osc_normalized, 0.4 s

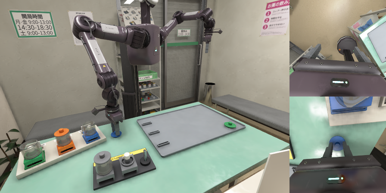R 64 -539 24, 0 0 -100, -85 52 0, 32. L 483 284 376, 0 0 -100, 0 -100 0, 110. Base. Camera 465 -1060 452, -37 86 -35, 93 38 -5

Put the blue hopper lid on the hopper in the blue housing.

[-0.002, 0.001, -0.005, 0.000, 0.000, 0.000, 0.83, 0.000, 0.000, 0.000, 0.000, 0.000, 0.000, -1.00, 0.000, 0.000, 0.000]
